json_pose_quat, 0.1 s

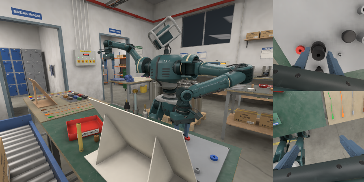R 285 -437 363, 0 0 -100, 0 -100 0, 110. L 407 334 42, 0 -1 -100, 87 -50 1, 46. Base. Camera 984 591 395, -70 -68 -20, -70 72 -2
{"right": {"position": [0.285, -0.437, 0.363], "rotation": [0.000, -1.000, 0.000, 0.000], "gripper": 0.110}, "left": {"position": [0.407, 0.334, 0.042], "rotation": [0.004, 0.866, 0.500, 0.000], "gripper": 0.046}, "base": [0.000, 0.000, 0.000]}

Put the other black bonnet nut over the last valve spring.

{"left": {"gripper": 0.020}}
